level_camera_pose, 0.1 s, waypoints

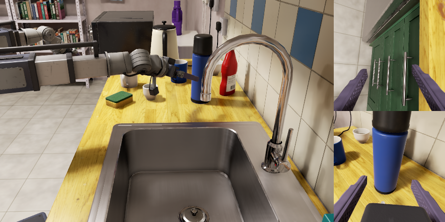R 70 362 1053, 64 42 65, 72 0 -70, 80. L -435 458 1428, 38 82 43, 86 -48 17, 80. Camera 1405, 0 43 90, 100 0 0
R517590513564542565572500430080 L391614607538582543586452517080

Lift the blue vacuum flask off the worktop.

R517590514563541566572500431080 L391615607538582543586452517080
